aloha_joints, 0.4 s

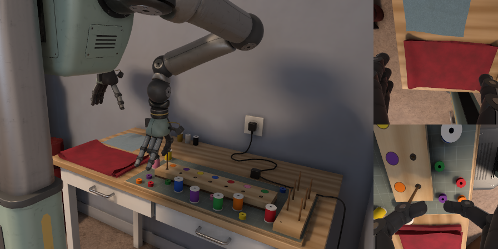R joints 78 17 -116 113 -67 -24 3, 356 -52 98, 5 0 -100, -100 -2 -5, 21, tips 0 -21 130, 23 98 133, 0 18 130, -23 98 133. L joints 101 55 -120 108 -68 0 -128, 480 320 212, 0 0 -100, 0 -100 0, 126, tips 0 76 145, 23 -74 147, 0 -74 147, -23 -74 147. Torso joints 824. Base. Camera -423 -632 501, 82 50 -28, 53 -85 3
[1.771, 0.952, -2.097, 1.885, -1.193, 0.001, -2.239, 1.00, 0.000, 0.076, 0.145, 0.023, -0.074, 0.147, 0.000, -0.074, 0.147, -0.023, -0.074, 0.147, 1.368, 0.290, -2.020, 1.968, -1.170, -0.420, 0.053, 0.17, 0.000, -0.021, 0.130, 0.023, 0.098, 0.133, 0.000, 0.018, 0.130, -0.023, 0.098, 0.133, 0.824, 0.000, 0.000, 0.000]

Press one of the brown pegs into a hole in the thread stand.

[1.775, 0.955, -2.096, 1.894, -1.196, -0.001, -2.234, 1.00, 0.000, 0.076, 0.145, 0.023, -0.074, 0.147, 0.000, -0.074, 0.147, -0.023, -0.074, 0.147, 1.405, 0.362, -2.030, 2.013, -1.161, -0.367, 0.022, 0.16, 0.000, -0.020, 0.131, 0.023, 0.103, 0.128, 0.000, 0.018, 0.130, -0.023, 0.103, 0.128, 0.824, 0.000, 0.000, 0.000]
